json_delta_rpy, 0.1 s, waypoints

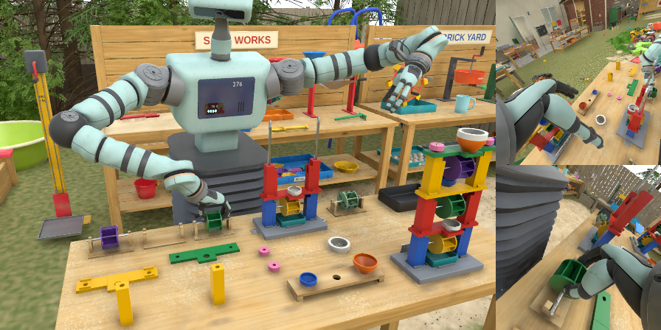R 341 -117 55, -28 1 -96, 4 100 0, 37, tips 13 14 104, 18 63 105, 4 64 105. L 476 333 381, -27 -42 -87, -84 54 0, 81, tips 13 10 103, 18 -89 104, 3 -90 105. Base. Camera 1275 -373 594, -87 34 -37, 36 93 1

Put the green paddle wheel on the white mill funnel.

{"right": {"position": {"x": 0.0, "y": 0.2, "z": 7.7}, "grip": 0.28, "thumb": {"thumb_x": 2.2, "thumb_y": 26.1, "thumb_z": -6.6}, "index": {"index_x": -0.9, "index_y": -16.5, "index_z": -3.8}, "middle": {"middle_x": 0.1, "middle_y": -8.6, "middle_z": -1.8}}, "left": {"position": {"x": -0.1, "y": 0.8, "z": -0.2}, "rotation": {"roll": 0.1, "pitch": -0.1, "yaw": 0.1}}, "base": {"forward": -0.4, "left": -0.1, "turn_left": 0.0}}
